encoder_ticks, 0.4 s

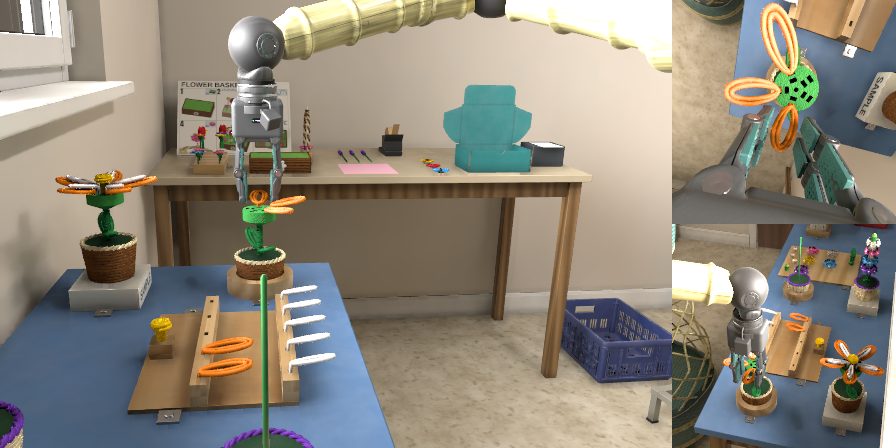R joints 115 56 56 100 100 76 -64, 751 -384 156, 1 -3 -100, 97 23 0, 38. Torso joints 627. Camera 516 585 377, 10 -96 -27, -99 -11 2
3351,2690,2685,3190,3181,2909,1317,38,627

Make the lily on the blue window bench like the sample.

3356,2690,2687,3190,3185,2914,1320,44,627
